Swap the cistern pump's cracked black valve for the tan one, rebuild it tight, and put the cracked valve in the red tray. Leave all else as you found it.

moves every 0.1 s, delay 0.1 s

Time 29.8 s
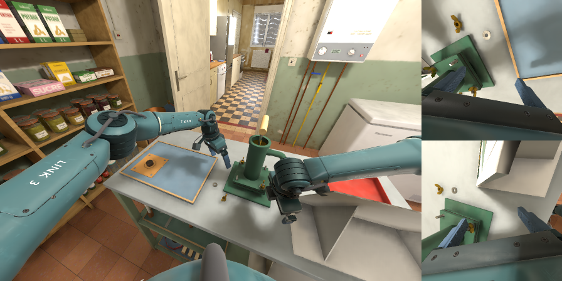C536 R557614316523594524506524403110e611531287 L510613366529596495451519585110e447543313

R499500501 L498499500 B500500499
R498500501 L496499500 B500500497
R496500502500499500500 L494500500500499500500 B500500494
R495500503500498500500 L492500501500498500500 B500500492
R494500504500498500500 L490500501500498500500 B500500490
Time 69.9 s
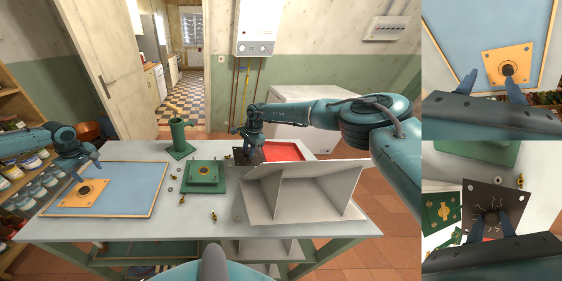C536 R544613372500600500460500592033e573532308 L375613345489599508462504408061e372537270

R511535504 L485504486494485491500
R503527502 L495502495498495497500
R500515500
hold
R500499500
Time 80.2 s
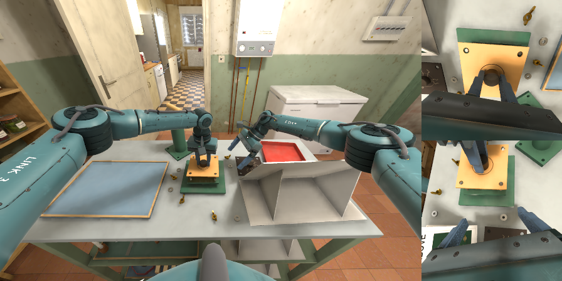C536 R525612365445582487476500597110e583546306 L491611360500600500402500519032e435540313

hold
L499500499
hold
hold
L500505500
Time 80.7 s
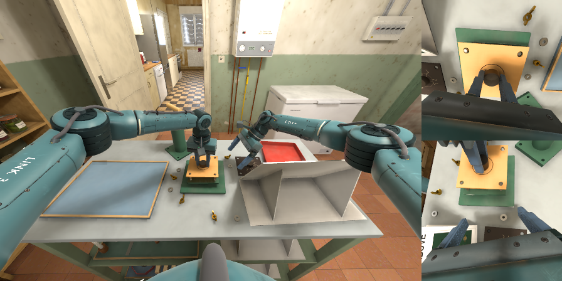C536 R525611365445582487476500597110e583546306 L491612359500600500402500519032e434540313

L500511500
L500514500
L499513500
L499510500
L499508500500500500515
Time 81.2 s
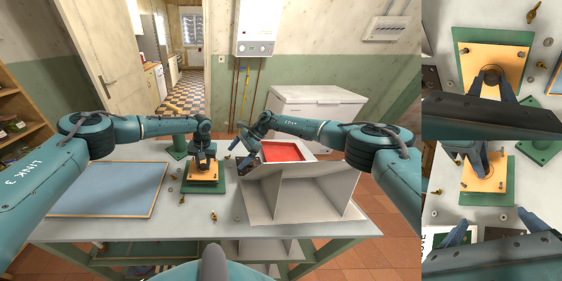C536 R525612365445582487476500597110e583546305 L491617359500600500402500519032e435543313

hold
hold
L501500500
L501497500500500500509
L500484500
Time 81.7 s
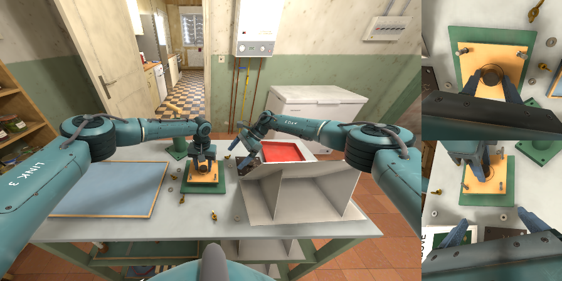C536 R525611365445582487476500597110e583546306 L491619360500600500402500519047e435545313

L496469501502501500509e492478499
L486468504509503498500e473474495
L475474507516506495508
L463480510522509493500
L456483512528511491509
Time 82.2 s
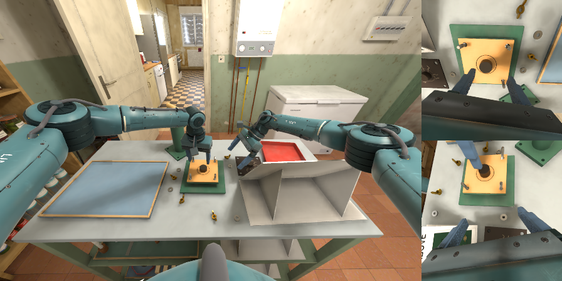C536 R525611365445582487476500597110e583546306 L485607361504599513403501523073e424535311

L458485513530511489500
L464486515529511489511
L476490521528511488500e456513469
L486493528528512486511
L490493531528512485500
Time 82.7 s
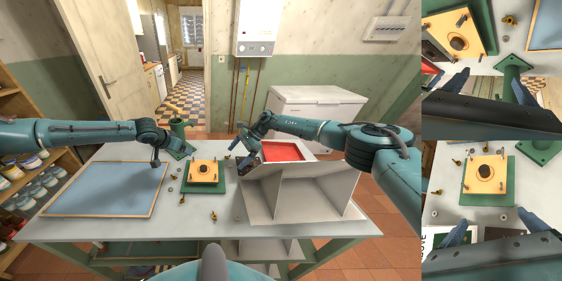C536 R525611365445582487476500597110e583546306 L465599370529576558410501544092e392536295

L487492533527511483505
L478490534526511482500
L468487535525511481504
L464486533524511481500
L465486530522510482500
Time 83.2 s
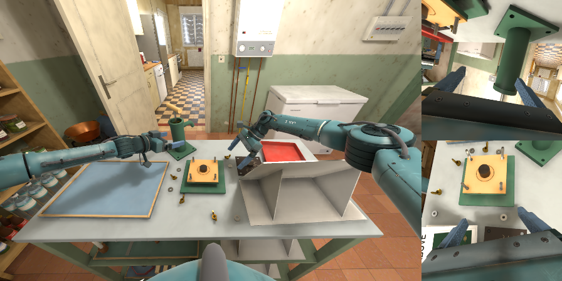C536 R525611365445582487476500597110e583546306 L455594387561529574423502563110e384553286

L475491520515506487500
L489495508507502494500
hold
hold
hold
